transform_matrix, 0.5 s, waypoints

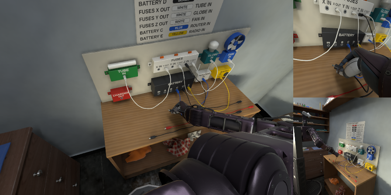R 345 -408 895, 43 27 -86, 53 -85 0, 0, tips 13 30 104, 13 50 105, 6 37 54, -8 34 49, -18 34 44. Base. Head -37 50. Camera 110 -50 1498, 51 -38 -77, -60 -80 0
matrix: 0.730 0.534 0.426 0.345 0.462 -0.845 0.269 -0.408 0.503 0.000 -0.864 0.895; gripper: 0.000; thumb: 0.013 0.030 0.104; index: 0.013 0.050 0.105; middle: 0.006 0.037 0.054; ring: -0.008 0.034 0.049; little: -0.018 0.034 0.044
base: 0.000 0.000 0.000
head: -0.648 0.880

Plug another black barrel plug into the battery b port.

matrix: 0.858 0.027 0.512 0.363 0.025 -1.000 0.012 -0.475 0.512 0.003 -0.859 0.888; thumb: 0.014 0.041 0.101; index: 0.015 0.038 0.101; middle: 0.006 0.037 0.053; ring: -0.008 0.035 0.048
